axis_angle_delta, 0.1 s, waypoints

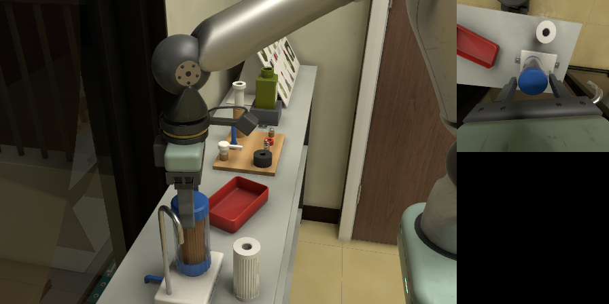R 507 231 152, 1 0 -100, -22 98 0, 68. Camera 317 754 559, 21 -84 -49, -97 -23 -1

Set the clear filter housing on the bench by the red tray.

position: 0.0 0.0 0.0; rotation: 0.00 0.00 -1.00 15.2
